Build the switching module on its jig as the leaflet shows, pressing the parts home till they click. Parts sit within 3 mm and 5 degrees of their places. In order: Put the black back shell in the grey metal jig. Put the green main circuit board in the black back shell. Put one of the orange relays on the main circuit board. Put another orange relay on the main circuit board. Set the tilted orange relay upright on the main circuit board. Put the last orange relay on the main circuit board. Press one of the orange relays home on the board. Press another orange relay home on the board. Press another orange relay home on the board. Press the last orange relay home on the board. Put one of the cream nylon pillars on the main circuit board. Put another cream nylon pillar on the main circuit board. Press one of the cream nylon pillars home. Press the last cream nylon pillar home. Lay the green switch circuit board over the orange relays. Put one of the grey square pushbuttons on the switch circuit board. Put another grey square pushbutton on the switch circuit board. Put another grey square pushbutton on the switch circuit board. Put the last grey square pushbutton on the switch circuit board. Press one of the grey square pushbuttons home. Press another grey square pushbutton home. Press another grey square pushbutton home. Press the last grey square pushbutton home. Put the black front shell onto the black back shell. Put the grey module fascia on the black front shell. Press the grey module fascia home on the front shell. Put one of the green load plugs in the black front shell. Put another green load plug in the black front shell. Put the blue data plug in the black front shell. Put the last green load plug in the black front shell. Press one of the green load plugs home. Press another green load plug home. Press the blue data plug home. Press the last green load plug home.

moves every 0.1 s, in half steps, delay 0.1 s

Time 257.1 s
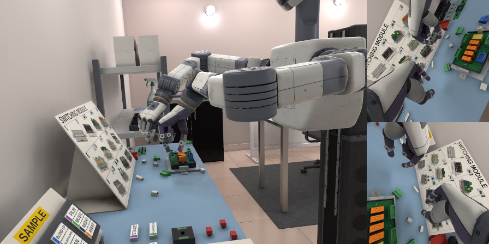C510 R467562499489599505439497421009t515530624i515564625m506544574r490540566l479539560e523492587 L481564462500597477596494473015t514474624i516432626m506456574r490459565l478461559e525515384

R522482607494542492500e572506573 L403544553471452509500i499501500
R521490608495542493500e574516570 L410552548472454510500
R521496608495542493500e575518563 L419558542475460510500t500499500
R521510602494540492500 L439564531482472508500e497546613
R519522593495538493500 L461562519488480508500e508554577
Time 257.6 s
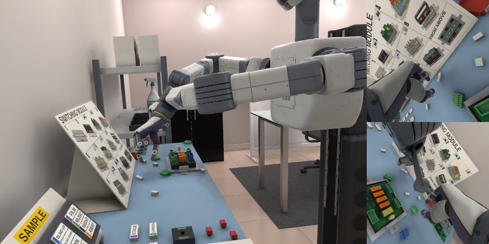C510 R472560526497600502414498449009t515530624i515564625m506544574r490540566l479539560e542496605 L460577472507590457599498511013t515472624i515433626m506456574r490460565l479461559e517520420

R515536570497528494500 L481544507493490505500
R511546545498518496500
R505534521500510497500
hold
Lt501499500
